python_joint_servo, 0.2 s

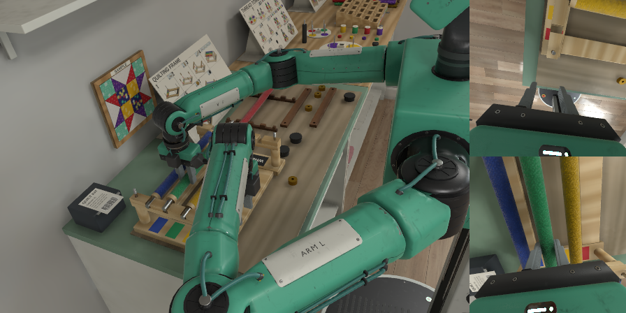R joints 84 0 -86 62 -98 93 -25, 667 74 956, -1 -5 -100, -100 8 1, 26. L joints 87 52 -83 129 91 -94 71, 442 202 1011, 0 0 -100, -9 -100 0, 46. Torso joints 645. Base. Camera 159 780 1677, 35 -71 -61, -92 -37 -10
right.servo_j([1.468, 0.005, -1.500, 1.075, -1.708, 1.626, -0.430])
right.gripper.move(0.026)
left.servo_j([1.511, 0.913, -1.453, 2.245, 1.584, -1.646, 1.236])
left.gripper.move(0.046)
torso.move(0.645)
base.move(0.000, 0.000, 0.000)

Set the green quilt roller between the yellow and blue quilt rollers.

right.servo_j([1.460, 0.008, -1.501, 1.080, -1.714, 1.611, -0.427])
right.gripper.move(0.000)
